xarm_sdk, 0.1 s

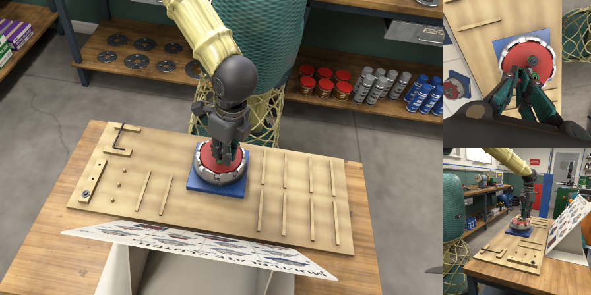R 686 46 126, -1 0 -100, -91 41 1, 8. Camera 1171 104 752, -62 -8 -78, -23 97 8
arm.set_servo_cartesian([686.1, 46.3, 125.9, 179.6, -0.5, -114.1])
arm.set_gripper_position(60)

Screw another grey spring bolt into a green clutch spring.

arm.set_servo_cartesian([689.6, 43.4, 126.7, 180.3, -0.5, -143.6])
arm.set_gripper_position(1)
